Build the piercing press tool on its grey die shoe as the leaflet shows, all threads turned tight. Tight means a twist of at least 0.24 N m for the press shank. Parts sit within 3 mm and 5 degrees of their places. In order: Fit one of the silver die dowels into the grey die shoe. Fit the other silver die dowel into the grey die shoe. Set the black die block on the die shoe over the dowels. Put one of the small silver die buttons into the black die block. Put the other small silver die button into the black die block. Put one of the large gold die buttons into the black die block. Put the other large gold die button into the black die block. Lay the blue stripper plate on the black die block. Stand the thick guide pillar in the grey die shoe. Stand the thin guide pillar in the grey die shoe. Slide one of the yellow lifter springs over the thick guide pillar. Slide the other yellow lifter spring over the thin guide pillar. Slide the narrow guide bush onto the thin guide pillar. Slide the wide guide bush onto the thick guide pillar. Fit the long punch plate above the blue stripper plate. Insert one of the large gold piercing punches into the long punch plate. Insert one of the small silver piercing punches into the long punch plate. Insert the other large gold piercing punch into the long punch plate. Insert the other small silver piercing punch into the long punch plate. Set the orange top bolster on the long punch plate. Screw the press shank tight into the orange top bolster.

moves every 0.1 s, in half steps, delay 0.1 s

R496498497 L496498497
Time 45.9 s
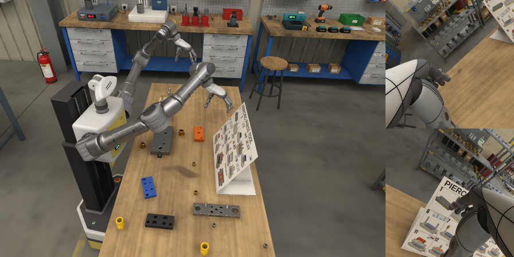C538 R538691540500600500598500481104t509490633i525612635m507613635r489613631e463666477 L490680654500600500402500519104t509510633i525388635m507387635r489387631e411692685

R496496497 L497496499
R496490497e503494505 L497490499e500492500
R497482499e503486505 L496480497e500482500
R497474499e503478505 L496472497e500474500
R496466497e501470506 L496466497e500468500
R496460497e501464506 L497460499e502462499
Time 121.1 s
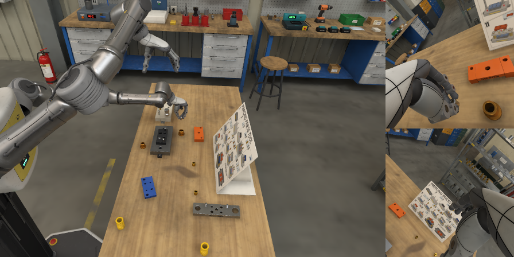C538 R470612488500600500597500523104t509490633i525612635m507613635r489613631e428587399 L488732571500600500412500452005t516462634i526440635m507441635r489454560e377687548

Lt497493498
Lt497493498
L497496499t497493498
Lt497493498
Lt497493498
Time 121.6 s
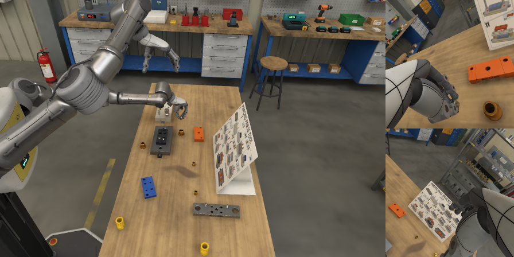C538 R470612488500600500597500523104t509490633i525612635m507613635r489613631e428587399 L488732571500600500412500452005t517462634i526440635m507441636r489454560e377687548

Lt497493498
Lt497493498
Lt497493498
Lt497493498 B502504500
Lt497493498 B505515501
Lt497493498 B509524502
Lt497493498 B509526502
Lt497493498 B506517502
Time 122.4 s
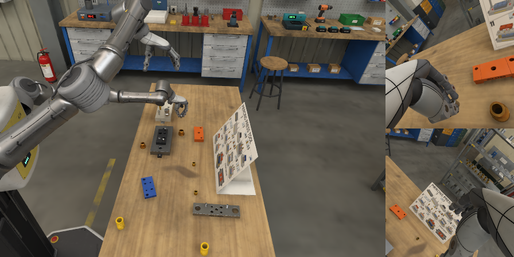C538 R471612495500600500597500524104t509490633i525612635m507613635r489613631e429587409 L488731578500600501412500452005t517462634i526440635m507441636r489454560e378687556

Lt497493498
Lt497493498m500503499
Lt497493498
Lt497493498
Lt497493498
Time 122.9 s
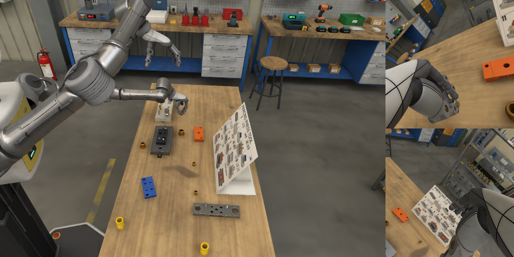C538 R471611496500600501597500524104t509490633i525612635m507613635r489613631e429587409 L488730581500600501412501452005t517462634i526440635m507441636r489454560e378687558

Lt497493497
Lt497493497
Lt497493498
Lt497493498
Lt497493498
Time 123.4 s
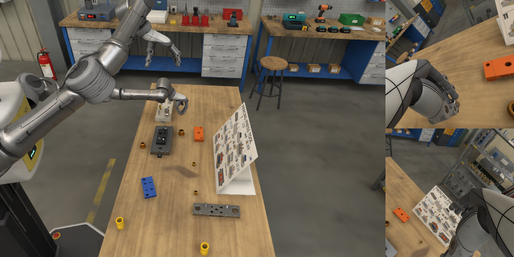C538 R471612500500600500597500524104t509490633i525612635m507613635r489613631e429587410 L488732583500600500413500452005t517462634i526440635m507441636r489454560e377687558

L496494497t497493498
L496484495500502500500t497493498
L489470486500506500500t497493498
L471464454500516500500t497493498
L455466424500528500500t497493498
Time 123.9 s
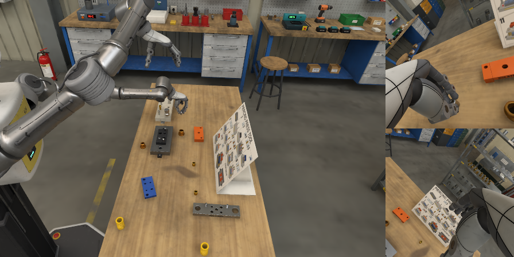C538 R471612499500600500597500524104t509490633i525612635m507613635r489613631e429587410 L487729581500600500412500453005t517462634i526440635m507441636r489454560e376686560

L446476406500534500500t497492497i499505498m500504498
L444488403498536501500t497490497
L444500403498538501500t497490497i498506498
L443510405499538503500t497490497i498505498
L448528410499534503500t497490497i498506498m500505498
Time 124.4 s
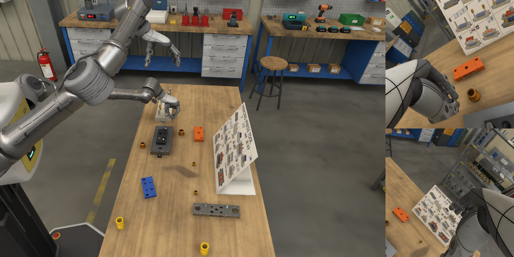C538 R471612499500600500597500524104t509490633i525612635m507613635r489613631e429587410 L473724556501600501401501484005t517461634i526440635m507441636r489454560e360691566

L456540423496528502500t497490497
L472542451496518502500t497490497
L487536477498508501500t497490497
L494522492t496491497i499505498m500504498
Lt496491497
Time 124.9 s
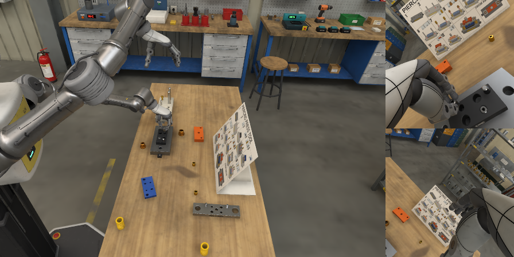C538 R471612499500600500597500524104t509490633i525612635m507613635r489613631e429587410 L465734543500600500400500501005t517462634i526440635m507441636r489454560e354696565

Lt496491497
Lt496491497
Lt496491497
L499500498503500496500t496491497
L497504499505500493500t496491497
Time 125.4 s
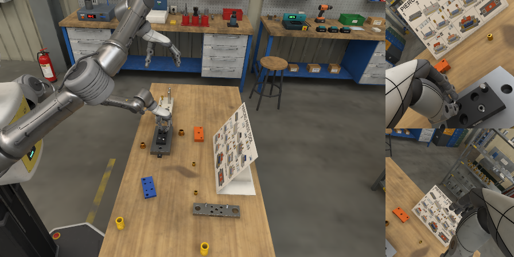C538 R471612499500600500597500524104t509490633i525612635m507613635r489613631e429587410 L465734544501600500400501501005t516462634i526440635m507441636r489454560e354697565

L496508497505500493500t496491497
L496512497505500493500t496491497
L496516497504500494500t496491497
L497516499t496491497
L499508498t496491497
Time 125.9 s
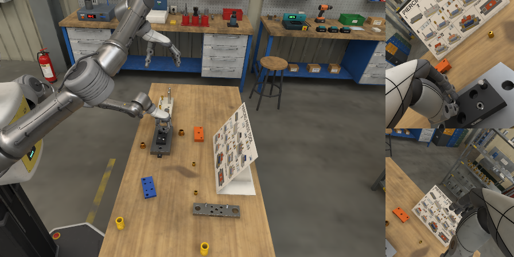C538 R471612499500600500597500524104t509490633i525612635m507613635r489613631e429587410 L465738544507600504400507502005t517462634i526440635m507441636r489454560e351700564

Lt496490497
L499498498t496490497
Lt496490497
Lt496490497m499504498
Lt496490497
